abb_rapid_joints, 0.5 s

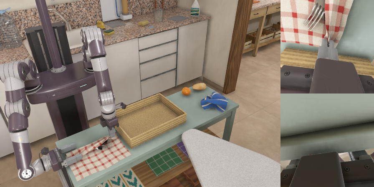R joints 20 68 62 20 -108 -97 -152, 450 -107 24, 1 100 -5, -100 1 -1, 74. L joints -15 38 27 87 0 29 -76, 460 80 40, -1 0 -100, -100 2 1, 3. Torso joints 752. Base. Camera 1292 -233 844, -72 43 -55, 54 84 -5
T_ROB_R: MoveAbsJ [20.0,68.3,61.7,20.4,-108.3,-96.9,-152.4], vmax, fine, tool0;
T_ROB_R: g_MoveTo 74.2;
T_ROB_L: MoveAbsJ [-15.2,37.8,27.3,86.6,-0.1,28.8,-75.6], vmax, fine, tool0;
T_ROB_L: g_MoveTo 2.5;
Set_torso [751.8];
Set_base [0.0,0.0,0.0];

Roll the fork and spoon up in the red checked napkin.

T_ROB_R: MoveAbsJ [20.2,69.3,61.1,20.0,-108.5,-97.0,-152.4], vmax, fine, tool0;
T_ROB_L: g_MoveTo 5.7;
Set_base [-0.1,0.0,0.0];
